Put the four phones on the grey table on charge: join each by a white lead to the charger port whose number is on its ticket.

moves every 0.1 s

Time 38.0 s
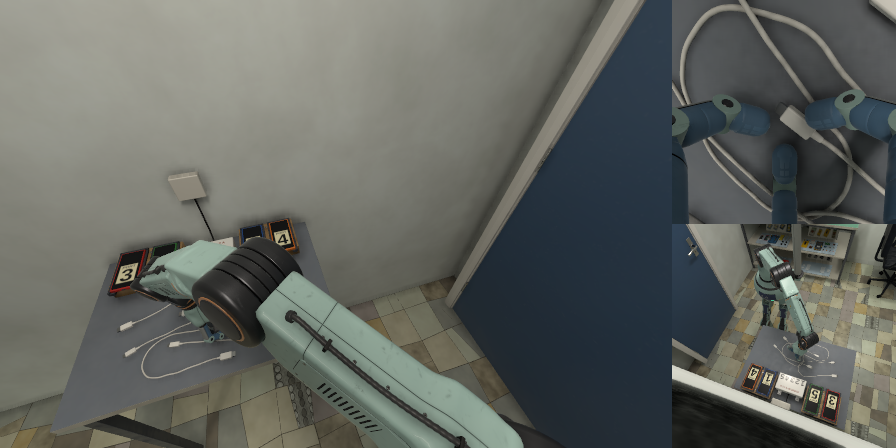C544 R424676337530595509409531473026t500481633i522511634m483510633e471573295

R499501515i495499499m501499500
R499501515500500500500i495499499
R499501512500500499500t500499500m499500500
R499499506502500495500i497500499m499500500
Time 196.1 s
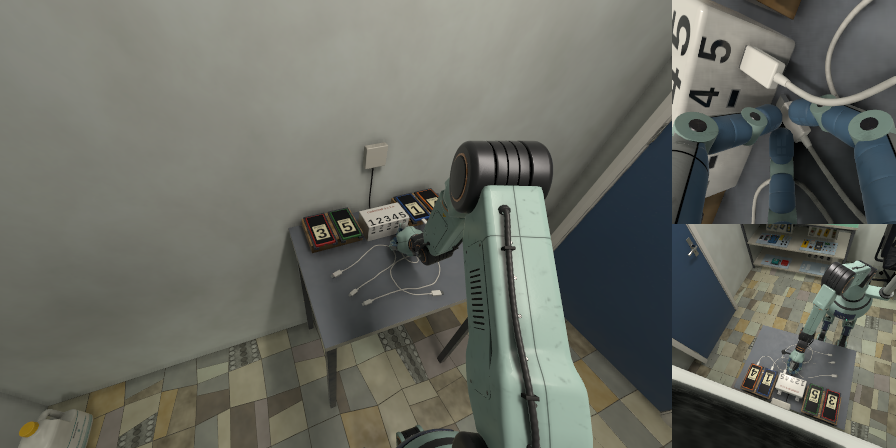C544 R556673409489564576509576436009t500490644i513505645m488505644e553554327

Rm506499498
hold
hold
hold
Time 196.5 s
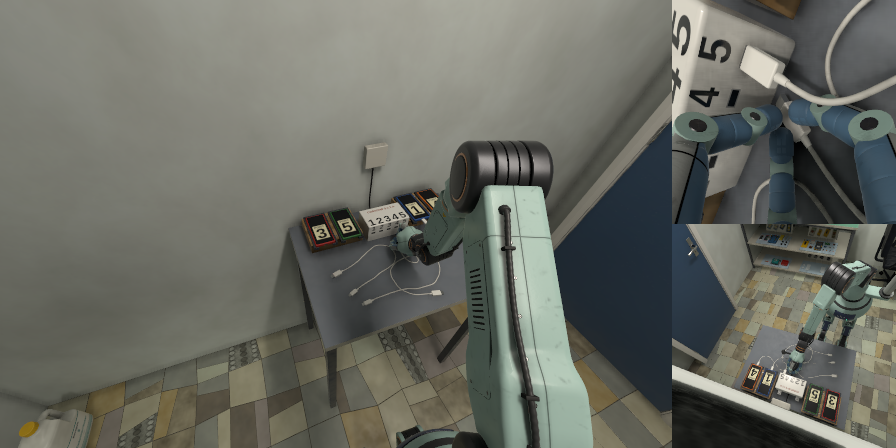C544 R556673409489564576509576436009t500490644i513505645m488505645e553554327

hold
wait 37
R500500500500498500500
R500500500500495500500
R500500500500490500500
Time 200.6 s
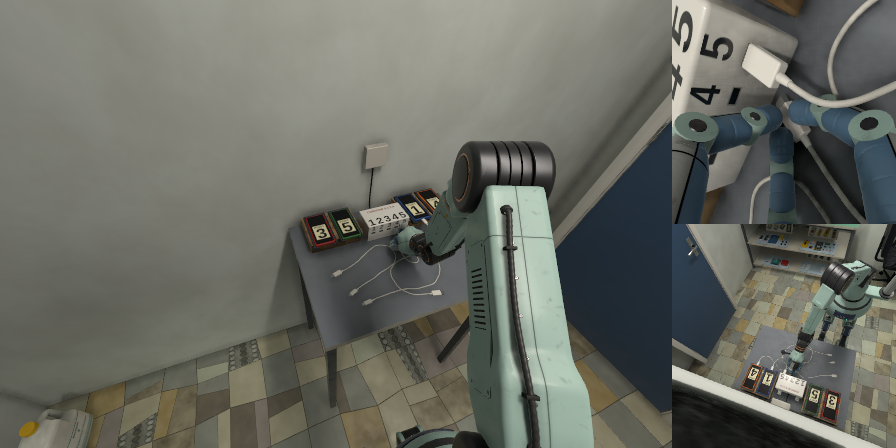C544 R556673409485564575513576437009t500490644i513505645m488505645e554554327

R499500499500487500500
R499500498500485500500
R499500498500483501500t500501500i493499497
R499500499500483501500
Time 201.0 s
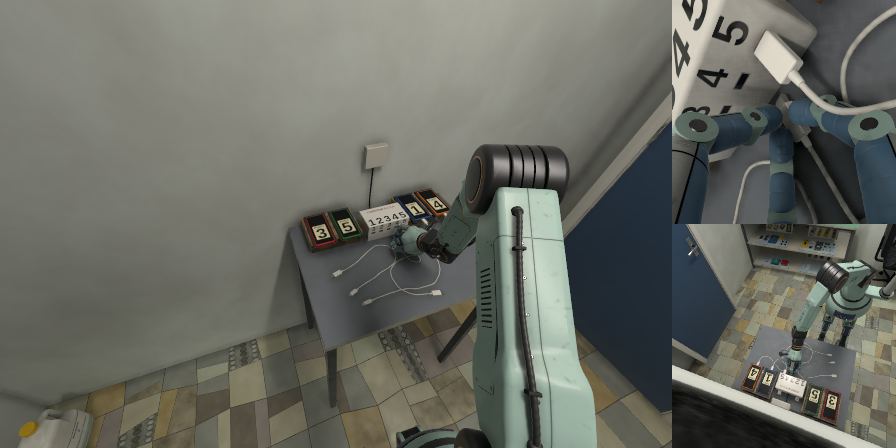C544 R555673408468564569527576442008t500490644i513505645m488505645e560556327

R499500499500485500500m507499497
R499500499500489500500
R499500499500492500500
Rt500497501i496500499m504500499
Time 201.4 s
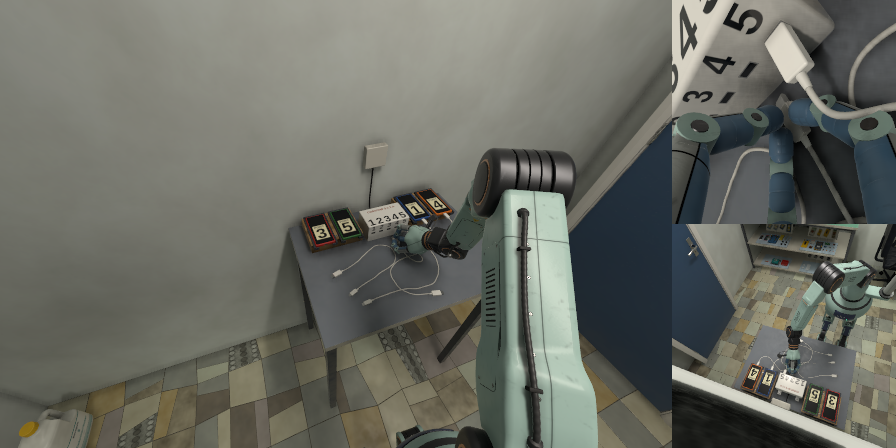C544 R554673408458565564536576446008t500491644i513505645m488505645e563557328

Rt500492502i501503500m498504500
Rt500489503i505505502m494506502
Rt500491502i506506502
Ri506505502m494506502
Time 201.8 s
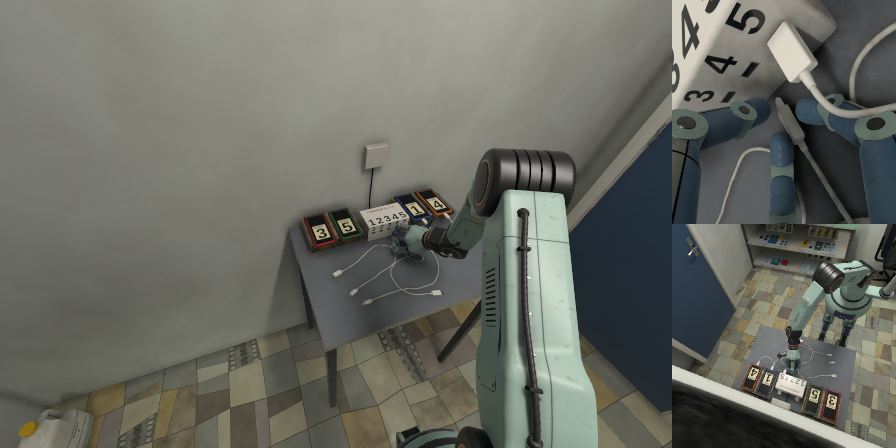C544 R554673408458565564536576446023t500480646i517510647m483508646e564558328

Rm496505501
R500500500500503501500i503502500m497505501
R500499499501507501500
R500499498502512501500
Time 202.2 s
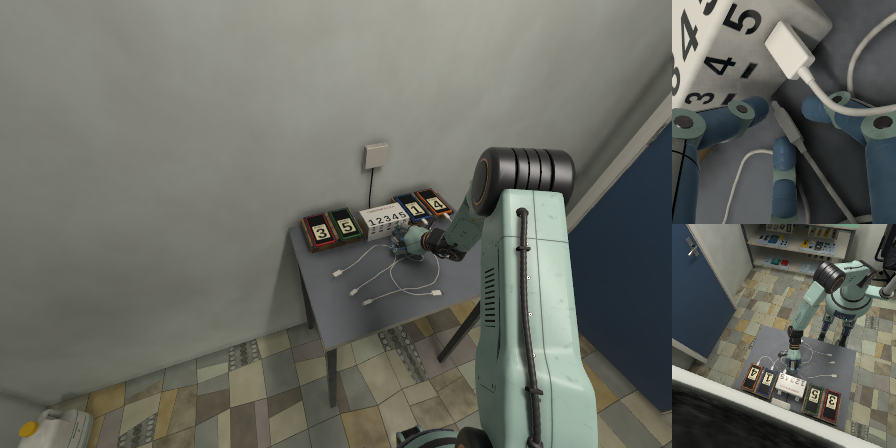C544 R554672408462563567531577445029t500479646i520512647m480513647e563557328

R499499497502517501500i499500500m500501500
R499499496502520500500i498499500m502498500
R499499496502519500500
R499499497502515500500i499499500
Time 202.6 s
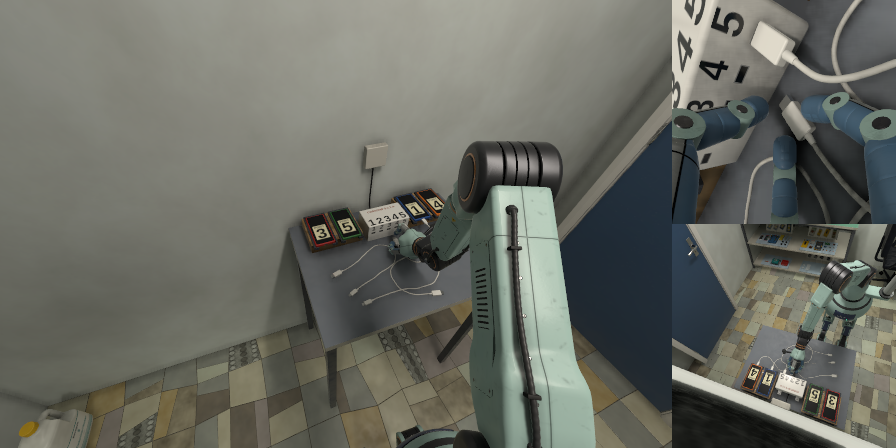C544 R554672406481561577514579441027t500479646i519511647m481511647e556554327

R500499498501510500500m501499499
hold
hold
hold
R500502498
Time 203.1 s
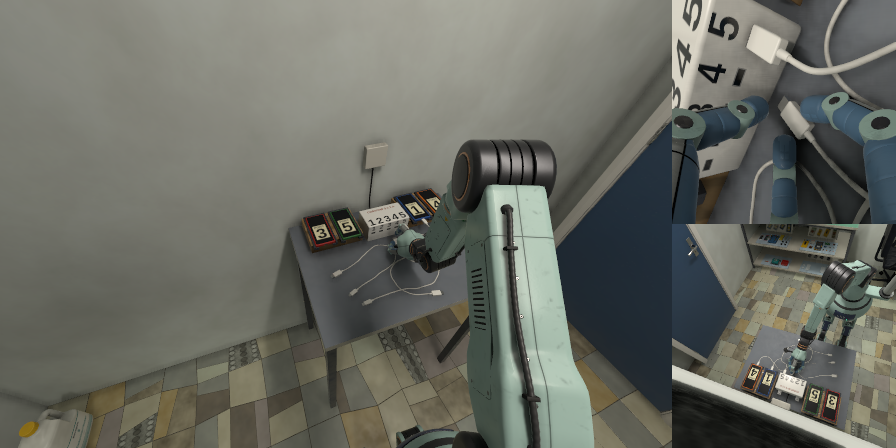C544 R554672406486560578511580441026t500479646i519511647m482511646e554553327

R500503496500501500500
R500504497
R499505499
hold
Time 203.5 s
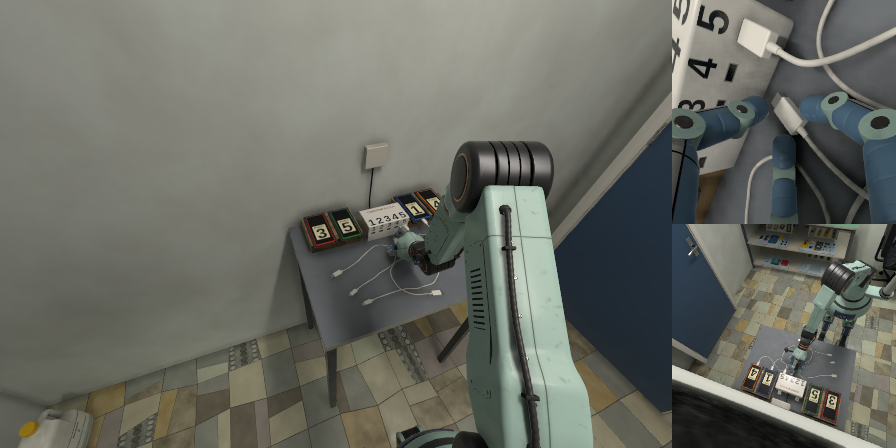C544 R554673405487560579510580441025t500479646i519510646m482510646e554554327

R500503500
Rt500505500i495499500m503499501
hold
Rt500505500
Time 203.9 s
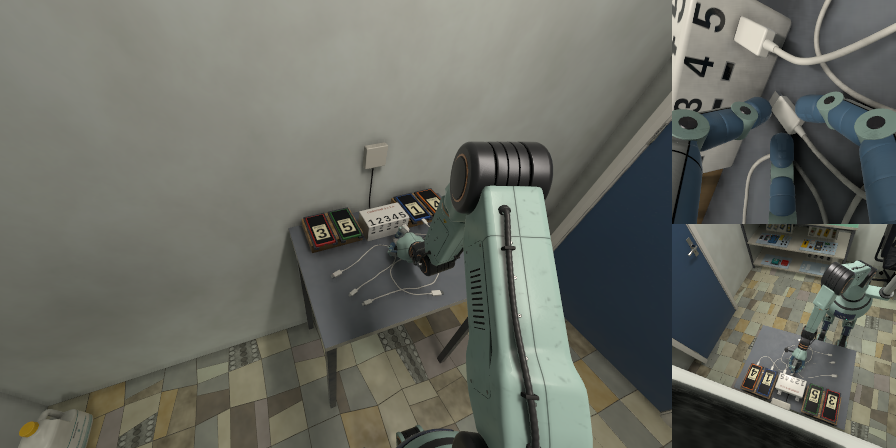C544 R554673405487560579510580440020t500482647i516508646m483508647e554554328

Rt500505500i495499500m505499500
Rt500504500i496499500m505499500
Rt500501500i499501500m502501500
Rt500503498i494498497m507498497
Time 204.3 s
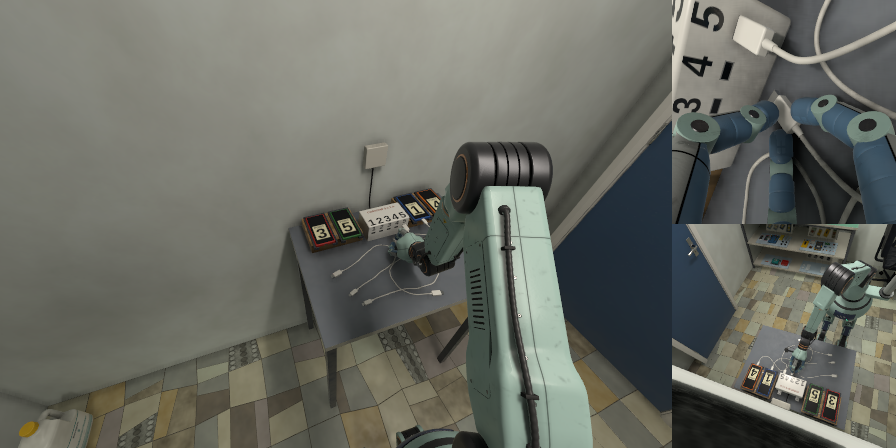C544 R554674405487560578510580440014t500487647i514506647m484506647e554555328

Rt500507497i490496495m512496495
Rt500509496i487494494m514495493
hold
Rt500503499
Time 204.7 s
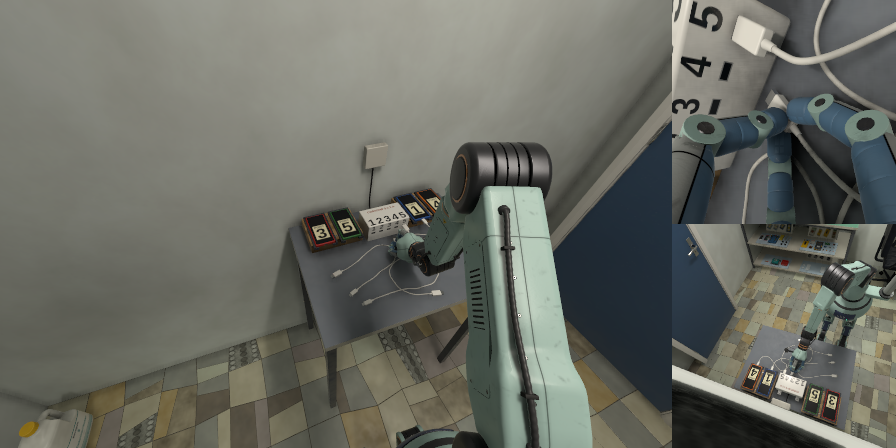C544 R554674405487561578510580440006t500495643i513503646m486504646e554555328

hold
hold
R500498500
R500496500
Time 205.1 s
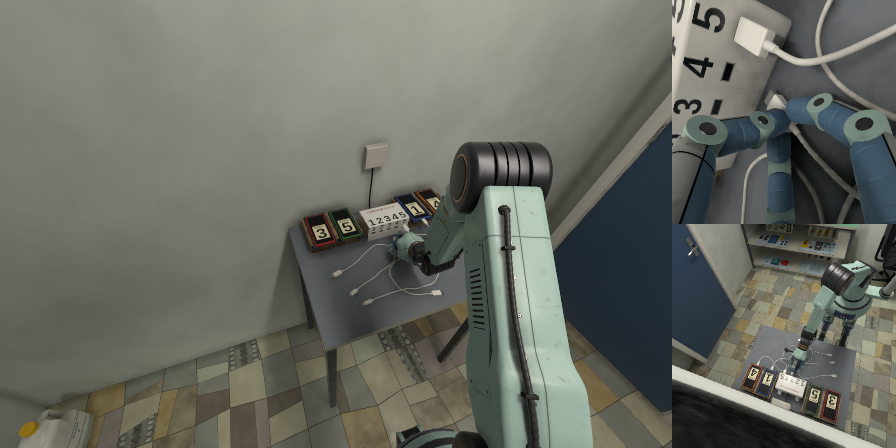C544 R554673405487560579510580440006t500495643i513503646m486503646e554555327

R500495500i488498495m512498495
R500495500i489498495
R500494500t500499500
R500492500
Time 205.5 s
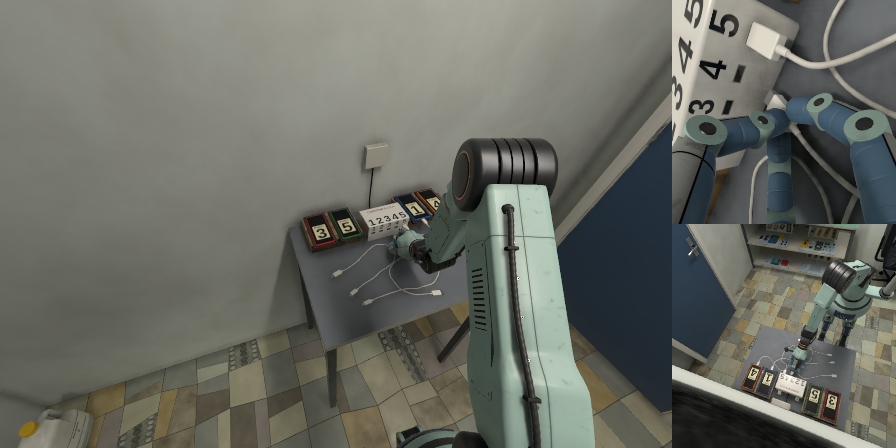C544 R554671405487560579510580440006t500495643i513503646m486503646e554553326

R500490500m511498495
R500491500m512498495
R500495500t500501500i488498495m513497495
hold
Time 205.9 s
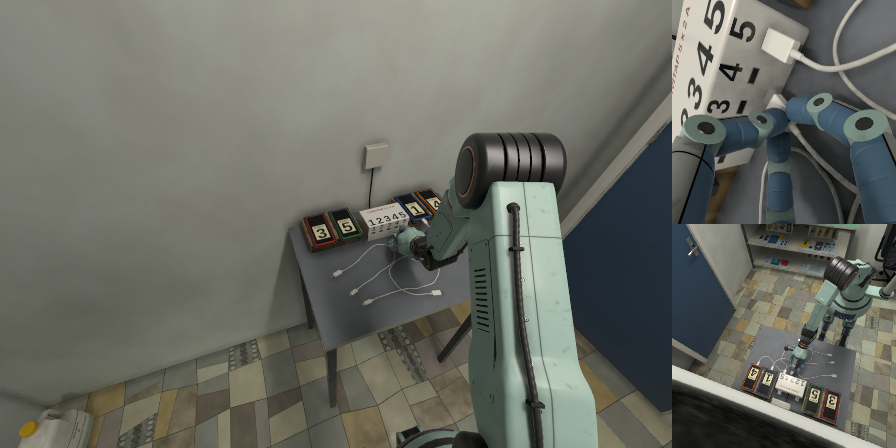C544 R554668405487560579510580440006t500495643i513503646m486503646e553550325

hold
hold
R501495500501499500500t500499500i489499495m510499495
R504490500502497500500i490499496m509500496
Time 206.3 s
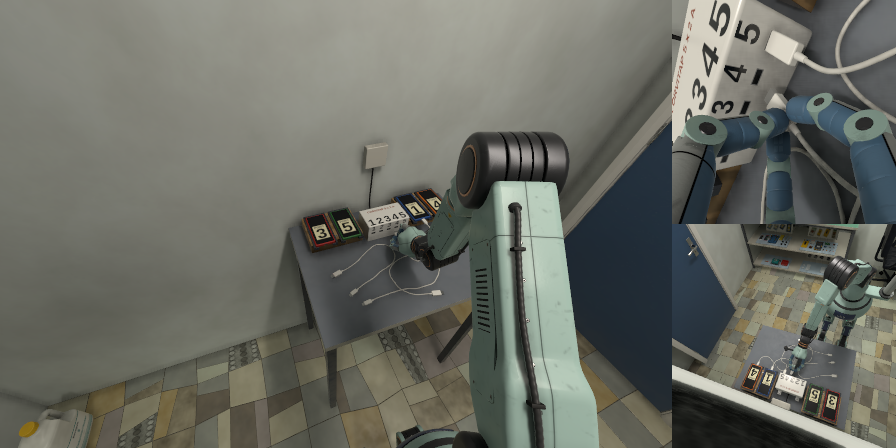C544 R554666405486560579511580441006t500495643i513503646m486503646e554549324

R508484499502495500500t500498501i491500497
R513480500503493500500i491500496
R518481504504492500500t500501500i489498495m512498495
R520489507504493500500
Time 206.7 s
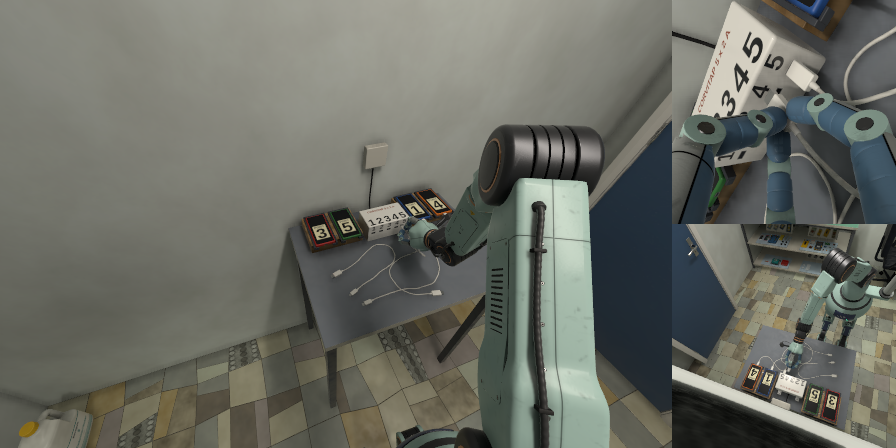C544 R561658406478556580517583447007t500494644i513503646m486503646e559546321

R509502503502496500500t500501499i489498495m511498495
R495514498501498500500t500494503i497503501m503502501
R488516498m504503501
R489515499i496503501
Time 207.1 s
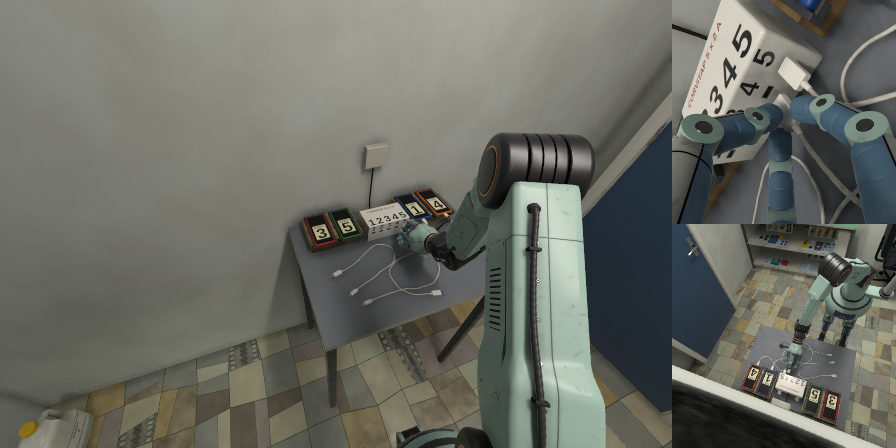C544 R559663406476555580519584449012t500489646i514506648m485506648e561550323

R493510503i494502499m506502499
R495505506m507501498
Ri493500497m508501497
Ri492499497m508500497
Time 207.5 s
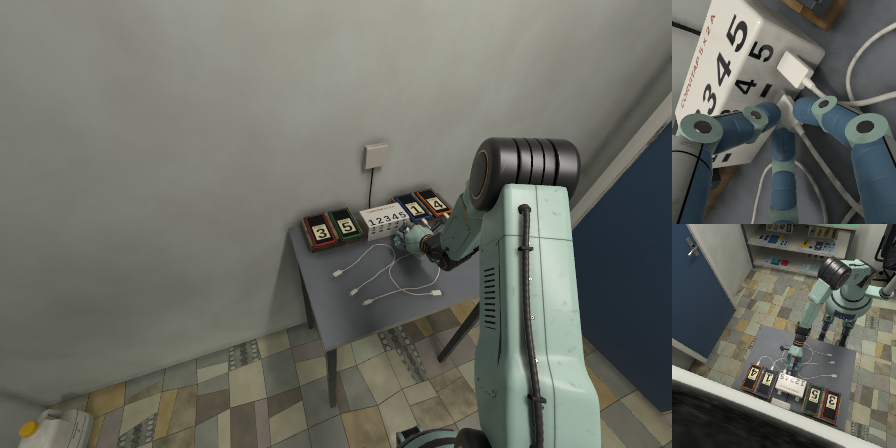C544 R557665407476555580519584449013t500489647i514508648m486508648e560552325

R500500500m509499496
Ri491498496
Ri490498496m510498496
Ri490498495m510498495
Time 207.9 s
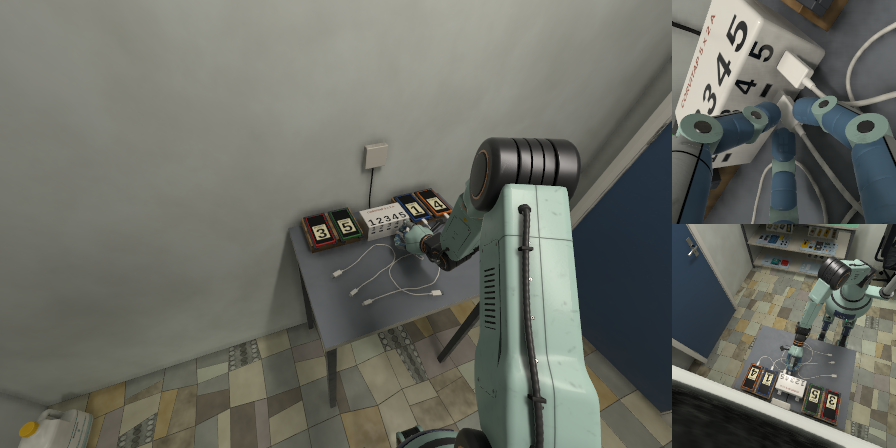C544 R557665407476555580519584449013t500488647i514508648m486508648e559552325

Ri489497495m511498495
Rt500505500i494498497m506498497
R500500499501500501500i496499498m504499498
R501500499503499502500t500505500i497499499m503499499
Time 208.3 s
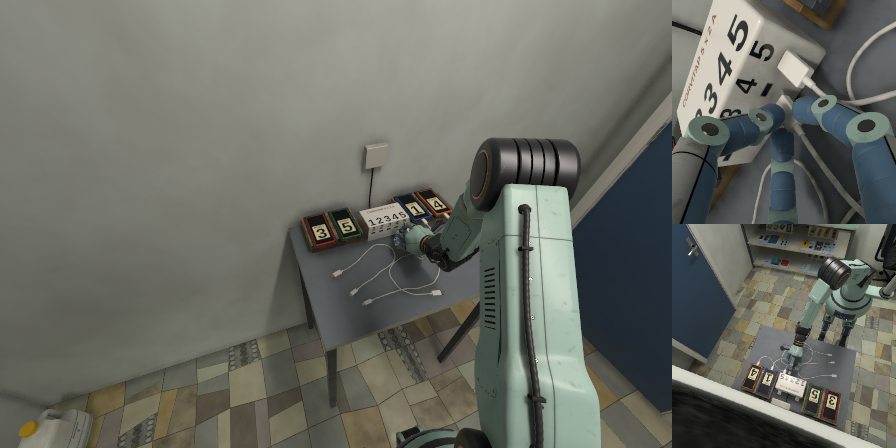C544 R557665407475553581518585450010t500493647i514507648m486507648e560552325

R501500499503499502500t500505500
R501500499502500502500t500505500m503500499
R500501499501500501500t500505500
Rt500502499i494498498m507498498
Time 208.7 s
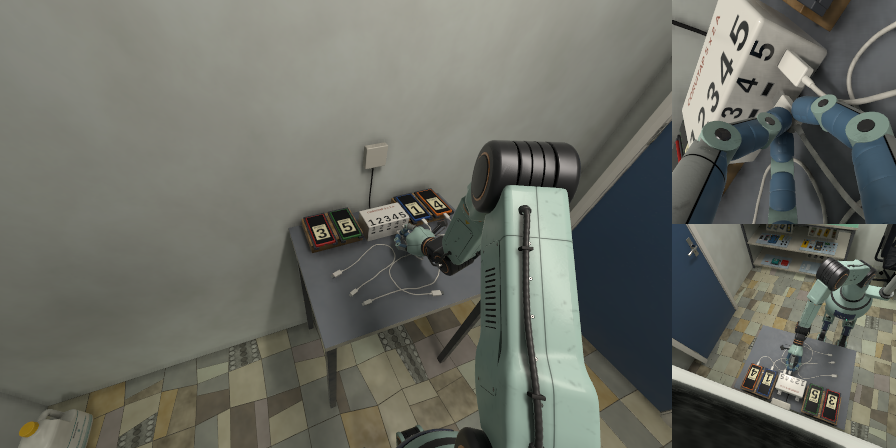C544 R557665407474551582516586452006t500498647i514507648m485507648e561553326

R500500500t500504497i489495495m512495495
Rt500506496i485493493m515493493
R500499500501500500500
R500499501502500501500
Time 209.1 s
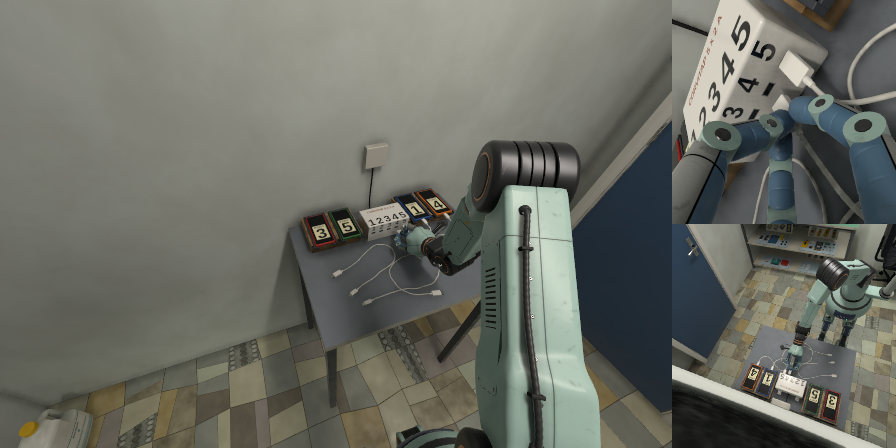C544 R557665407474550583516587453003t500500645i513505648m487505648e561553326

R500498502503500501500
R499498503503499501500
R499498502502499501500
R500499501
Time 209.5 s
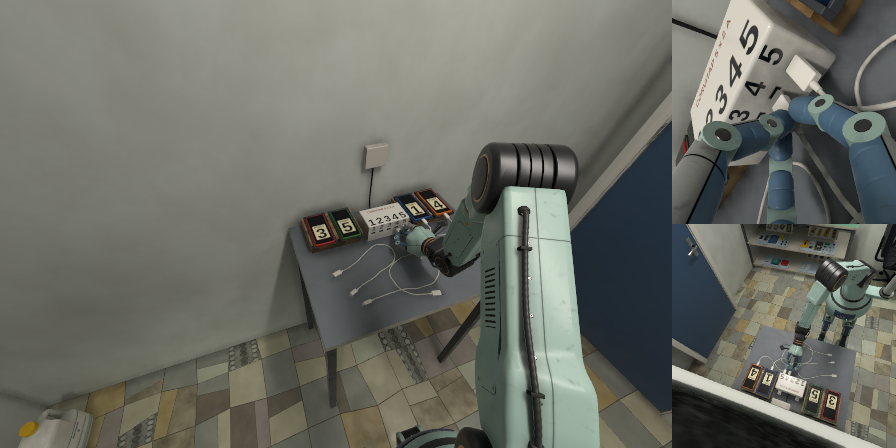C544 R557664408472547584516588456003t500500645i513505648m487505648e561555326

hold
hold
R500501501
R499501501501500499500
R499501502
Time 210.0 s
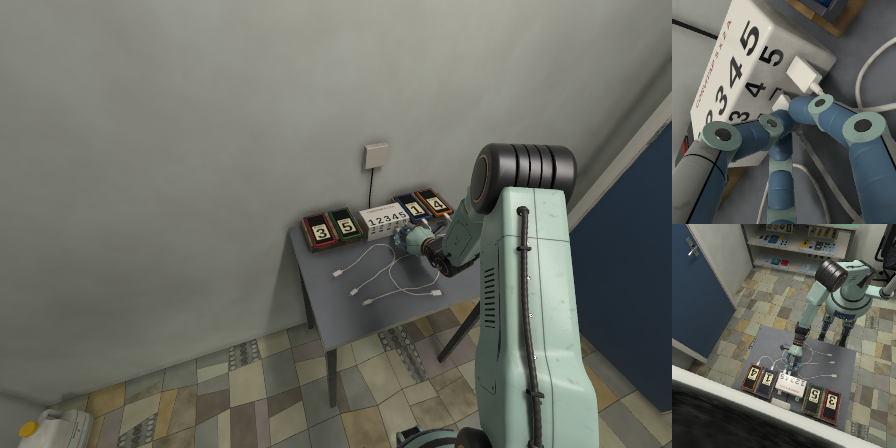C544 R557665408472546584516589457003t500500645i513505648m487505648e561555327

R499500503
R499500503
R498500503499500500500
R498498504496500499500
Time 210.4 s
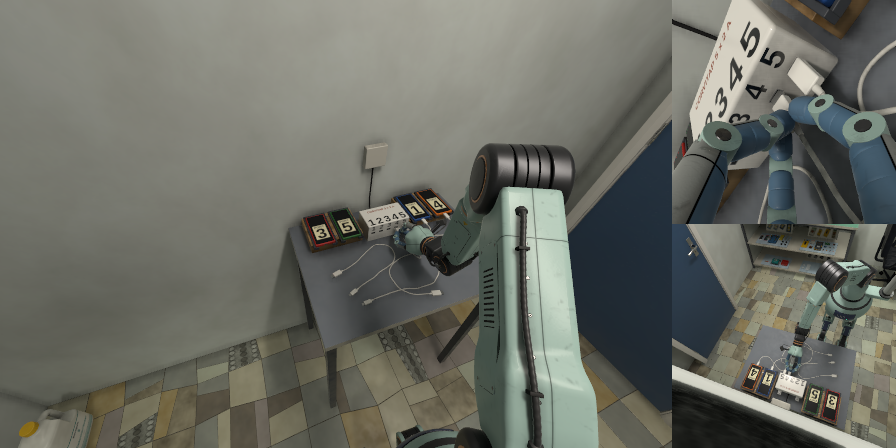C544 R556665409473547584516588455003t500500645i513505648m487505648e561555327

R498496505493500497500
R499499503498500499500
R499503502506500502500
R500506502510500504500
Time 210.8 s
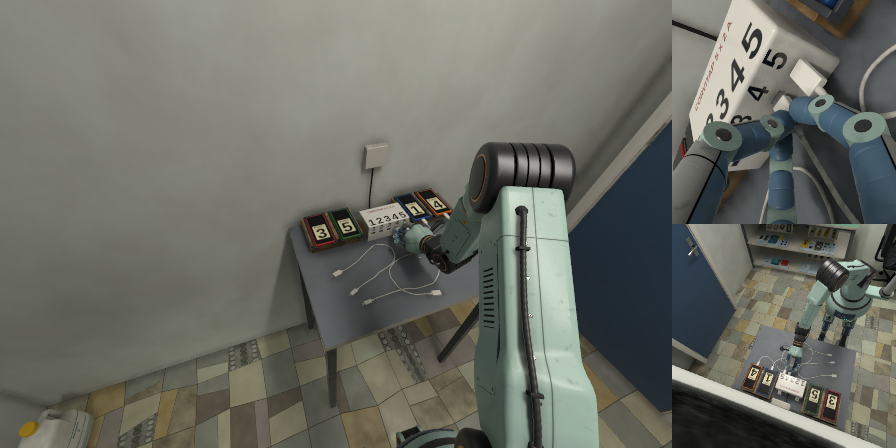C544 R556665409473546584516589456003t500500645i513505648m487505648e560554327

R500505501510500504500
R499501502503500501500
R498498504495500498500
R498495505490500496500
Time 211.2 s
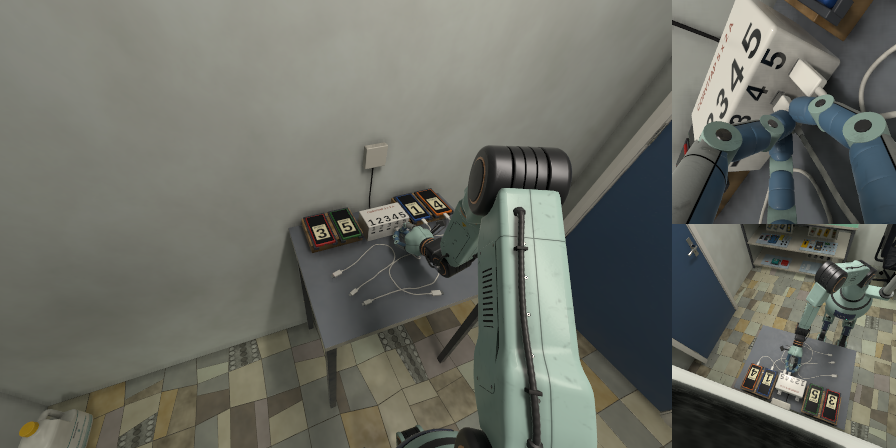C544 R556665409473546584516589456003t500500645i513505648m487505648e561556328

R498496505491500497500
R499499504498500500500
R499503503505500502500
R500503503506500502500
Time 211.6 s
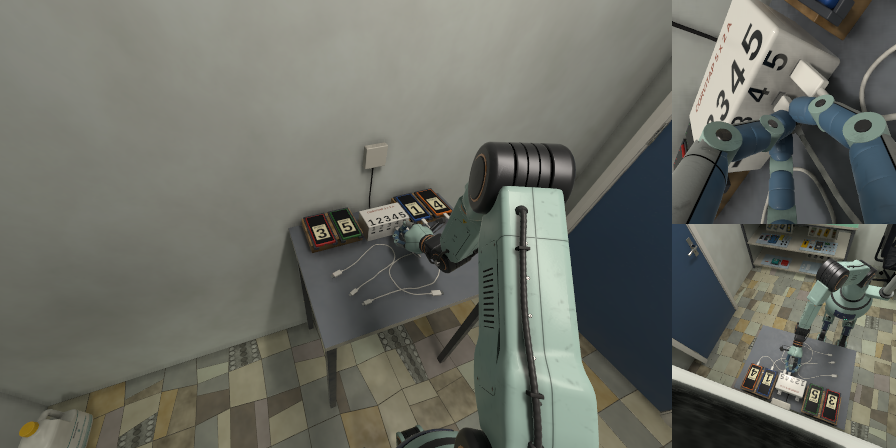C544 R556665410473548584516588455003t500500645i513505648m487505648e560554327

hold
R499500503
hold
hold
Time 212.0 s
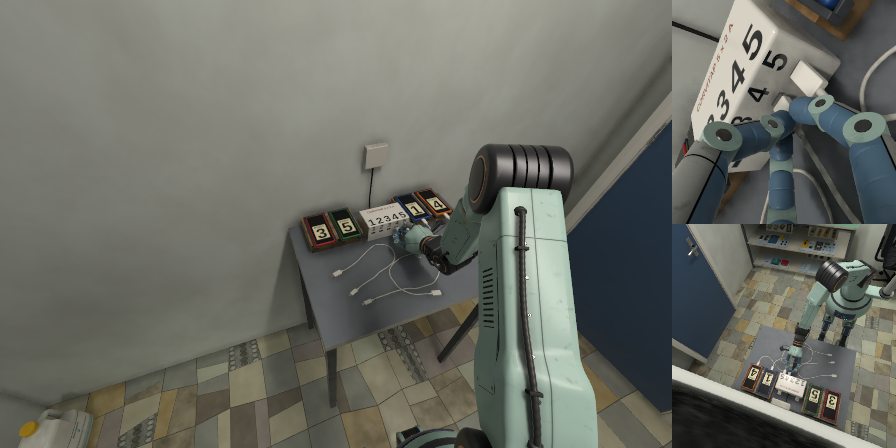C544 R556664410473546584516589456003t500500645i513505648m487505648e561555327

R499503503505500502500
R499504503508500503500
R499502504502500500500
R498497505494500498500
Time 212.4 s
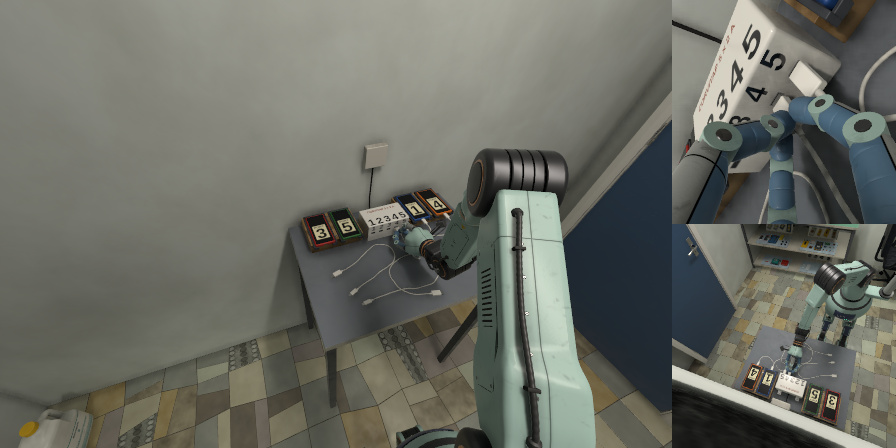C544 R556665410472543586515590459003t500500645i513505648m487505648e561558329

R497495505491500497500
R498496506491499496500
R498499505498499499500
R499502504506500502500
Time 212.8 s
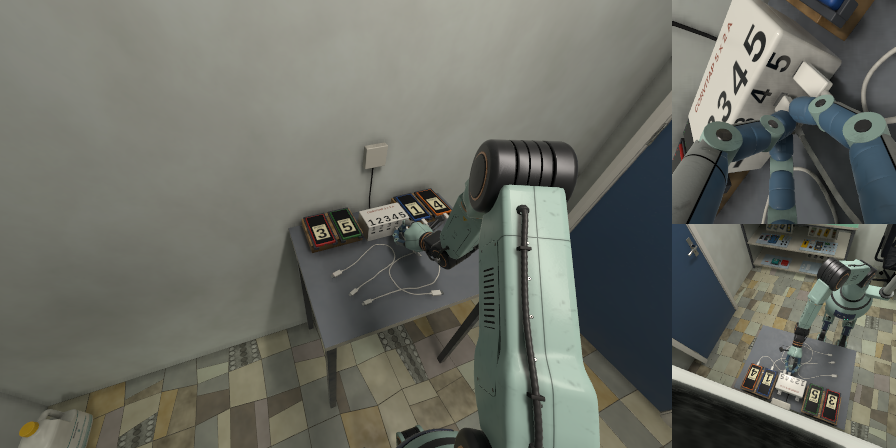C544 R556664410473550582517587453003t500501645i513505648m487505648e560553326

R499504503
R499502503503500501500
hold
hold
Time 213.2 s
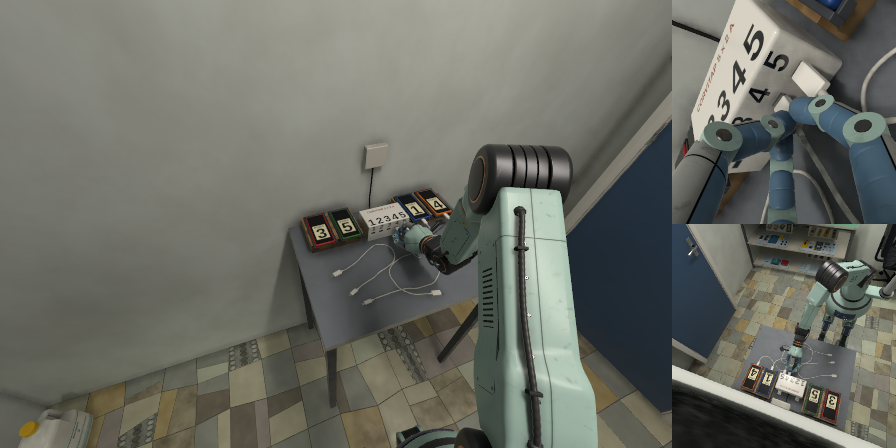C544 R556664410473546584516589457003t500501645i513505648m487505648e561555327

R498502504504500502500
R498504504506500502500
R498502505502500500500
R498498506496500499500
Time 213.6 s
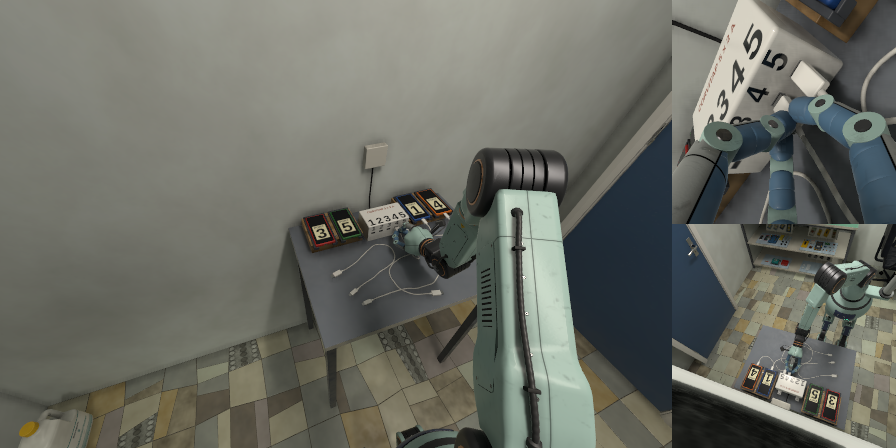C544 R556665410472544586515590459003t500501645i513505648m487505648e561558329

R498496506493500498500
R498497507494500498500
R498500506499500499500
R498502505504500501500
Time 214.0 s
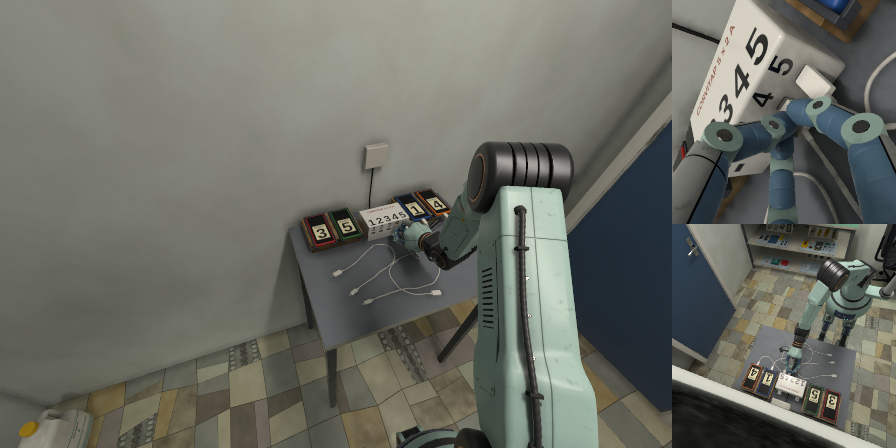C544 R556664411473549583517587454001t500501644i512504647m489504647e560554327

hold
hold
hold
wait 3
Rt500499500i492498497m508498497
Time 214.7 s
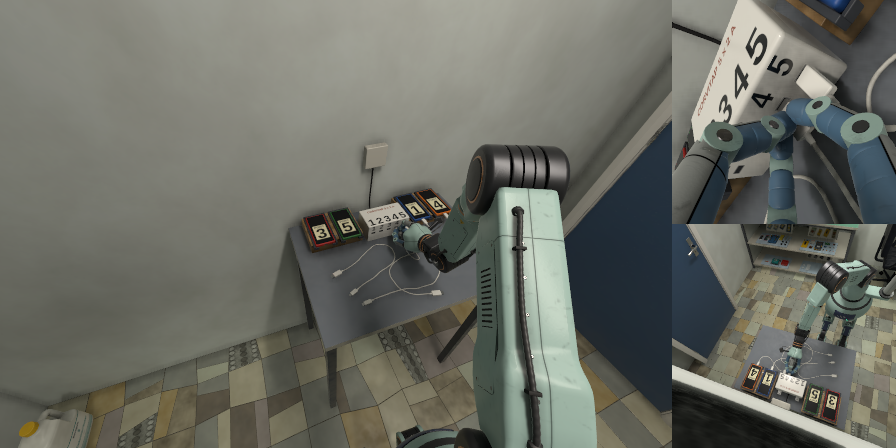C544 R556664411473547584516588456001t500501644i511504647m488504647e560556327

Ri494499497m506499497
hold
Rt500499500
hold
Ri494500498m506499498
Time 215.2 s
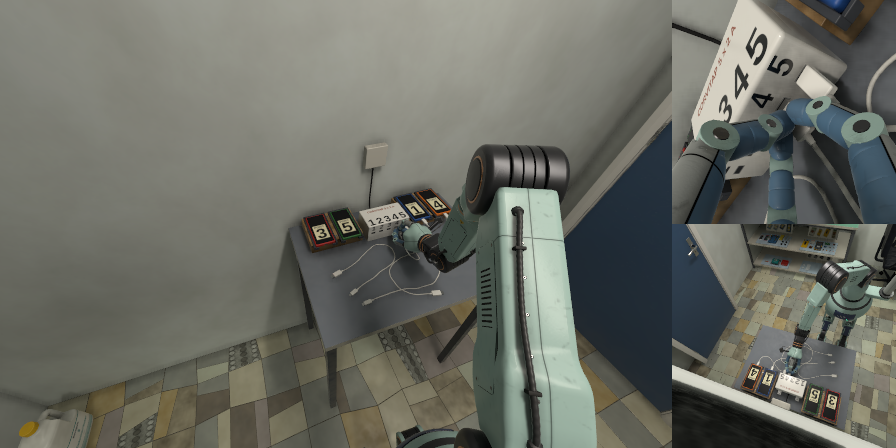C544 R556664411473547584516588456001t500500644i511504647m488504647e560556327

hold
Ri495500498
hold
hold
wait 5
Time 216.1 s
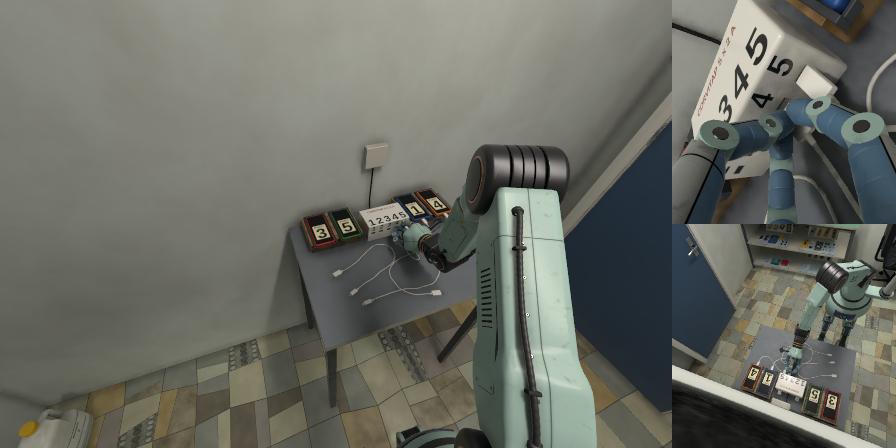C544 R556664411473547584516588456001t500500644i512504647m488504647e560556327

hold
hold
hold
Rt500499500
hold
hold
hold
hold
hold
Ri496501498
hold
hold
hold
Rm505500498
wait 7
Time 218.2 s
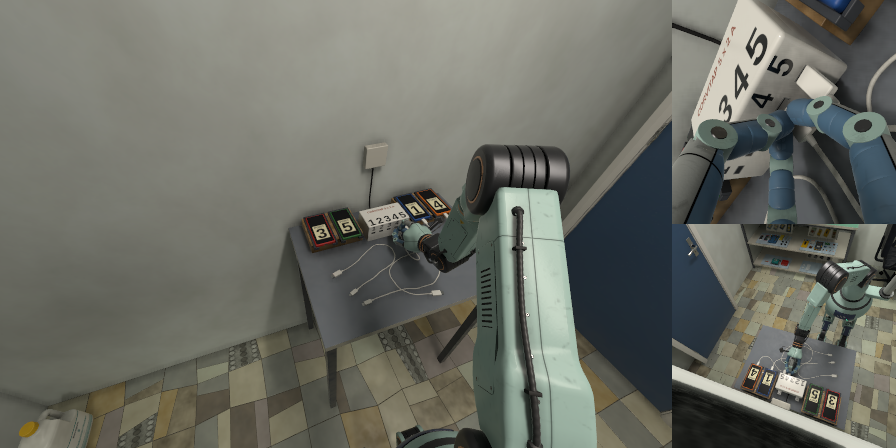C544 R556664411473547584516588456001t500499644i512504646m488504647e560556327

hold
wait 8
R500499500
R501498500t500496501i498502499m504500498
R501497500t500486502i503505500m498504499
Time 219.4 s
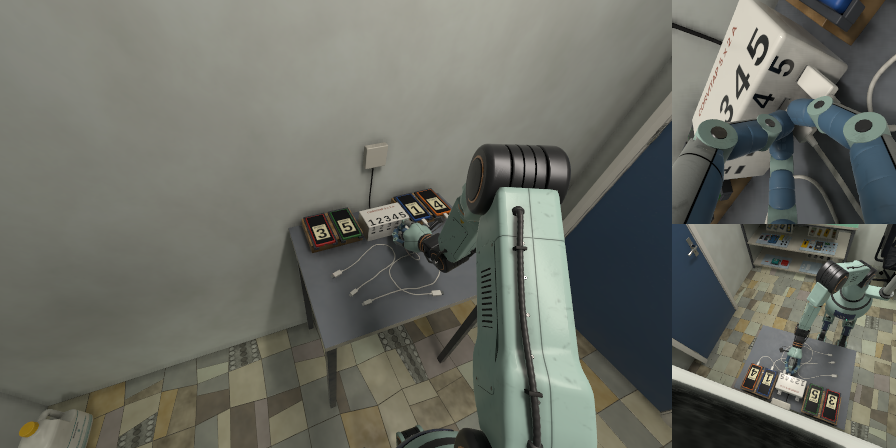C544 R556664411473547584516588456001t500499644i512505646m488504647e560555327

R500497500t500483502i507507501m494506500
R500497499t500483502
R500496499t500491501
R501496497
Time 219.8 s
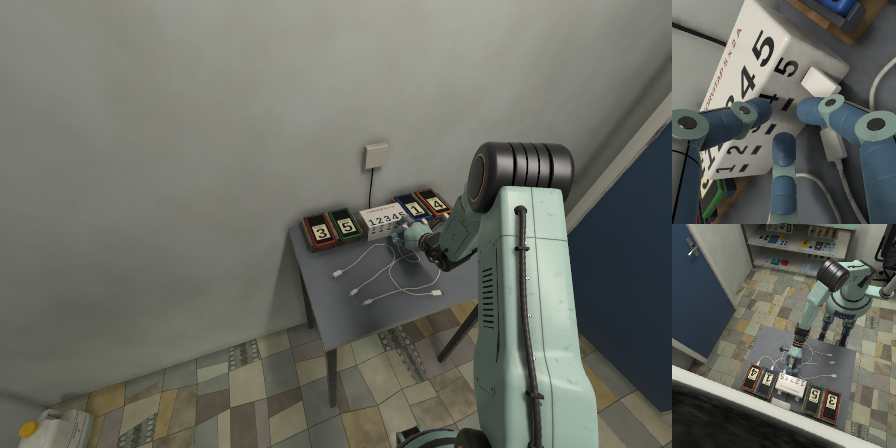C544 R556663411473547584516588456023t500480646i517510647m483510647e560554326

R502497496500500499500i502501500
R500498494495500491500i500499500
R497499494489501482500
R496499494489502479500t500501500i498499500m501499500
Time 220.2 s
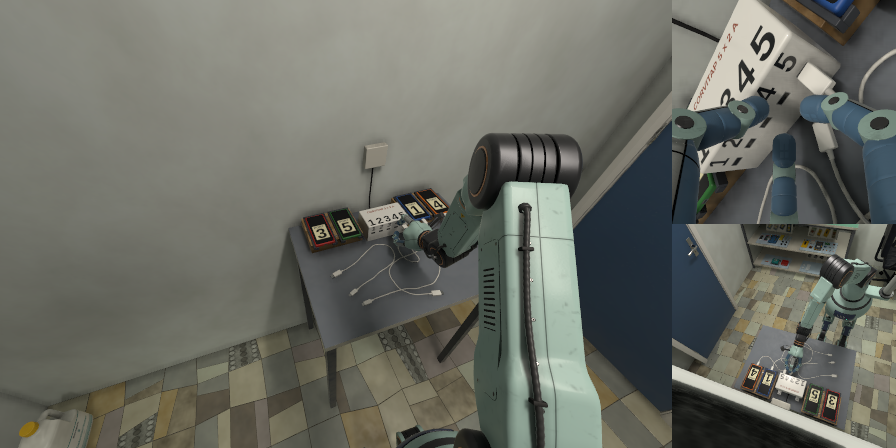C544 R556662409480556581527582450025t500479647i518511647m482510647e556549323

R496502495492502480500i498499499m502499499
R498504496496501483500t500504498i494497497m506496497
R500504498498501490500t500501500i499499500m501500500
hold
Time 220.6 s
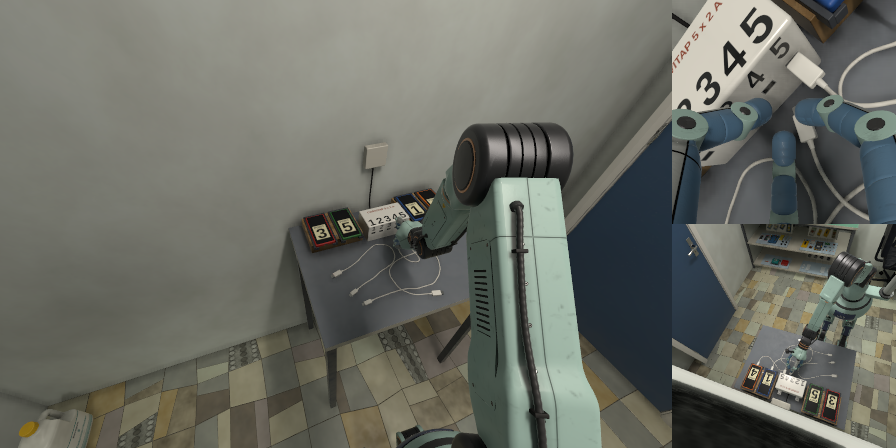C544 R556663407496565576544570443018t500482645i515509645m486508645e550545322

hold
hold
Rm499500500
Rt500496500i503502500m496502500
R499500500499500502500
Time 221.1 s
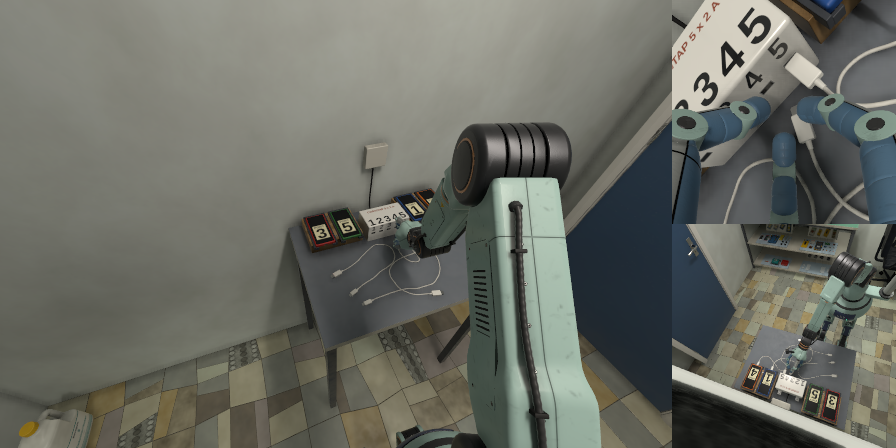C544 R556663407496565576543569443024t500479646i517510647m483510647e550545322

R499501499498500504500t500497500
R498503499496501507500
R497504499495502511500
R497506499494503514500
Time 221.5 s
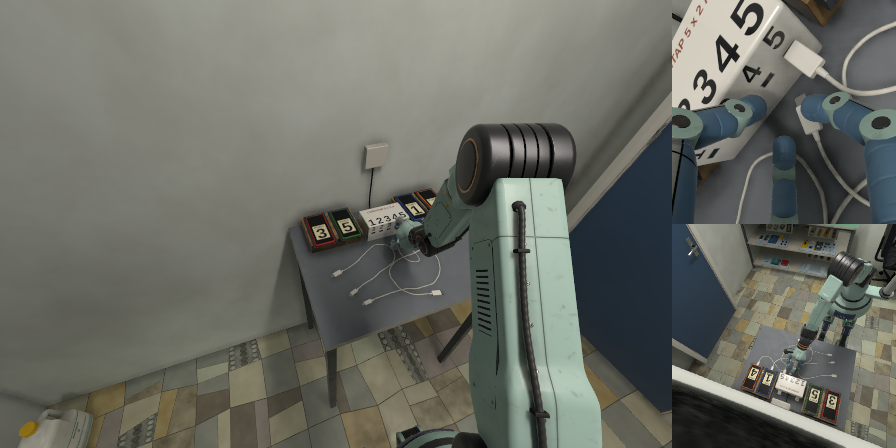C544 R554665406489568572533571438029t500477646i519511647m481511647e551546322

R498508499494503514500
R499510501495502512500
R499511503497501508500
R500511504498501504500
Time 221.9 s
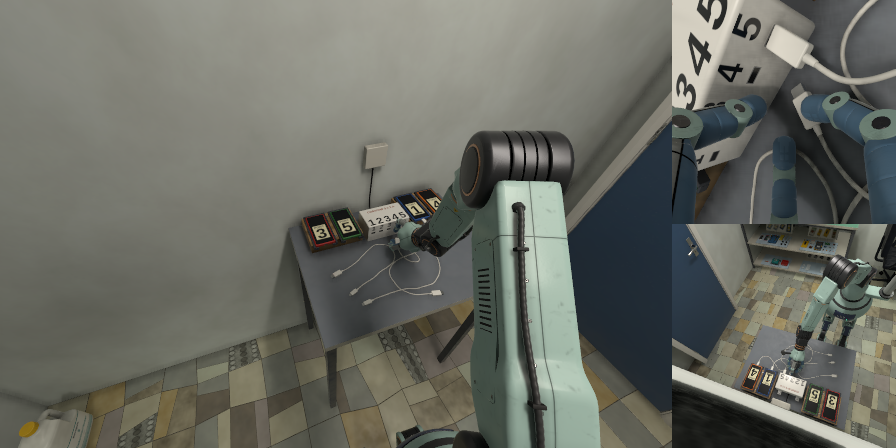C544 R553669407481570568520571433029t500477646i519511647m480511647e554549324

R501510504
R502508502
R501507501t500505500i495497500m505497500
R501504501
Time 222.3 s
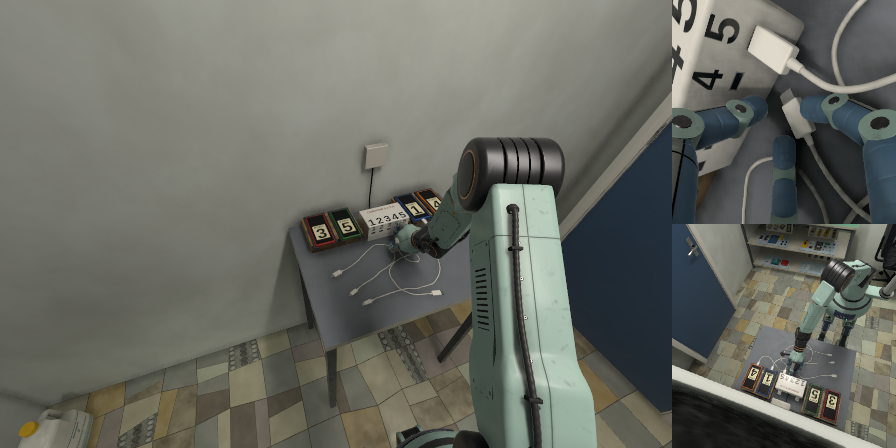C544 R554673408480571568520571432025t500480647i517510647m482510647e555552326

R501502501t500505500
Rt500505500i496498500m505497500
R500500499t500502499i496498498m504498498
R500499499500497500500t500504498i492496496m508496496
